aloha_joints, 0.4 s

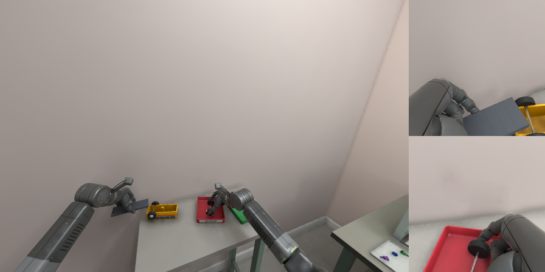R joints 50 20 -35 72 39 -54 50, 678 -117 840, 14 57 -81, 97 -24 0, 48, tips 15 5 125, 15 91 126, 6 45 63, -11 43 56, -22 41 51. L joints 52 29 -24 79 37 -73 39, 655 249 894, 10 -36 -93, -97 -26 0, 25, tips 15 -20 124, 15 -75 126, 6 -45 62, -10 -43 56, -22 -41 51. Torso joints 259. Base. Camera 124 -10 1393, 95 -12 -30, -12 -99 1
[0.907, 0.500, -0.419, 1.387, 0.651, -1.282, 0.677, 0.26, 0.015, -0.020, 0.124, 0.015, -0.075, 0.126, 0.006, -0.045, 0.062, -0.010, -0.043, 0.056, -0.022, -0.041, 0.051, 0.880, 0.354, -0.603, 1.253, 0.679, -0.935, 0.874, 0.50, 0.015, 0.005, 0.125, 0.015, 0.091, 0.126, 0.006, 0.045, 0.063, -0.011, 0.043, 0.056, -0.022, 0.041, 0.051, 0.259, 0.000, 0.000, 0.000]

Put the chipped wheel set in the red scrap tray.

[0.907, 0.500, -0.419, 1.387, 0.651, -1.282, 0.677, 0.10, 0.016, -0.033, 0.122, 0.016, -0.061, 0.124, 0.006, -0.045, 0.062, -0.011, -0.043, 0.056, -0.021, -0.041, 0.051, 0.879, 0.354, -0.604, 1.253, 0.677, -0.935, 0.875, 0.54, 0.015, 0.002, 0.125, 0.015, 0.094, 0.126, 0.006, 0.045, 0.063, -0.011, 0.043, 0.056, -0.021, 0.041, 0.052, 0.259, 0.000, 0.000, 0.000]
